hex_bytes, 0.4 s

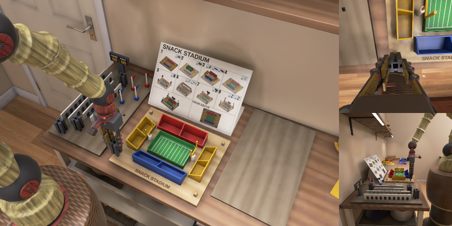R -225 971 674, 0 100 0, 87 0 -49, 31. Base. Camera 1085, -1 76 65, 100 1 0

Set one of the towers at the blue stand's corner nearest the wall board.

7F8801861800800800FE4800800800
